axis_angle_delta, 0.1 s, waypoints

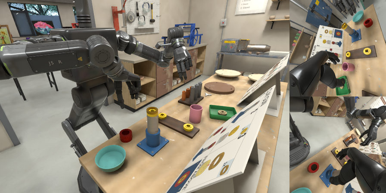R 377 -113 997, 14 1 -99, -19 98 -2, 70, tips 15 4 125, 24 90 126, 6 89 125, -10 40 66, -21 39 60. L 454 212 1023, 26 14 -96, -48 88 0, 58, tips 15 -10 124, 24 -83 125, 6 -83 125, -10 -40 66, -22 -39 60. Base. Camera 739 -473 1247, -56 71 -42, 80 60 -4

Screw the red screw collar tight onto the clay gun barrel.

right position: -2.2 -0.4 -3.0; rotation: -0.13 0.30 0.95 9.0; gripper: 7.0; thumb: 0.1 0.0 0.0; index: 0.0 0.0 0.0; middle: 0.0 0.0 0.0; ring: 0.0 0.0 0.0; little: 0.0 0.0 0.0
left position: 0.0 0.0 0.0; rotation: -0.10 -0.37 -0.92 0.4; gripper: 5.9; thumb: 0.0 0.0 0.0; index: 0.0 0.1 0.0; middle: 0.0 0.0 0.0; ring: 0.0 0.0 0.0; little: 0.0 0.0 -0.2
base: 0.0 0.0 0.0
